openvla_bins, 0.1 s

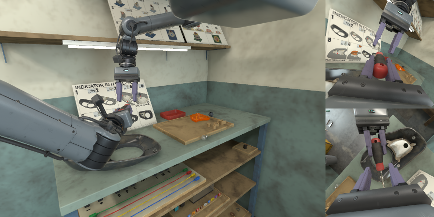R -144 -40 674, 0 100 -8, -100 0 3, 50. L -144 9 629, 3 -31 95, 96 -26 -11, 32. Base. Camera 1217, -2 -96 -26

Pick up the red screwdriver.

135 127 128 126 138 139 72 128 127 127 123 129 128 1 128 128 128
